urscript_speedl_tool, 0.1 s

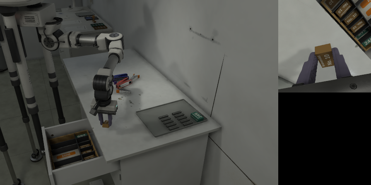R -155 722 962, 0 99 12, -99 -2 16, 29. Base. Camera 942, 0 50 86, 100 0 0

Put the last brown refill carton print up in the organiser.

speedl(in_tool([0.175, 0.107, -0.013, 0.10, 0.14, 1.55]), a=5)
rq_move(194)
set_base([0.000, 0.000, 0.00])
